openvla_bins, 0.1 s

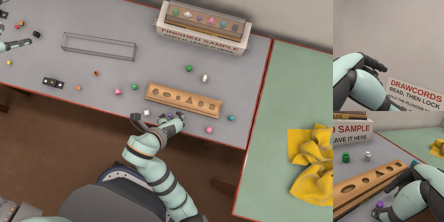R 13 12 1038, -7 -37 93, 99 -15 2, 19, tips 13 17 105, 13 61 105, 5 37 62. L -331 -191 737, 69 -60 41, 53 80 29, 59, tips 13 10 103, 13 -88 104, 5 -37 63. Base. Camera 1070, 0 -15 -99

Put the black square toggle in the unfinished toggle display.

128 128 132 128 128 128 34 128 128 128 128 127 128 128 128 128 126 126 136 123 126 135 137 128 127 128 129 130 128 128 128 128 128 128 128
